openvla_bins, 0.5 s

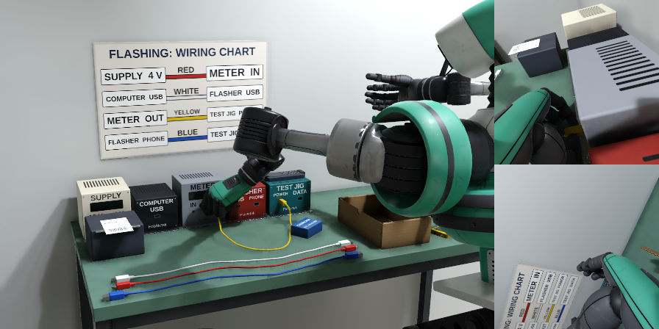R 305 -199 1389, -96 -17 24, 22 15 96, 96, tips 15 -12 123, 21 106 124, 4 106 125, -13 107 122, -28 104 102. L -85 134 1500, -23 80 55, 86 -9 50, 0, tips 11 -38 105, 18 -58 110, 6 -45 63, -10 -43 55, -22 -42 50. Base. Camera 527, 0 -97 -25

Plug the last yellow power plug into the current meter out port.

128 128 128 128 128 128 255 128 128 128 128 128 128 128 128 128 128 128 128 128 128 128 132 132 119 128 128 128 0 128 128 128 128 128 128 128 128 128 128 128 128 128 128 128 128 128 128
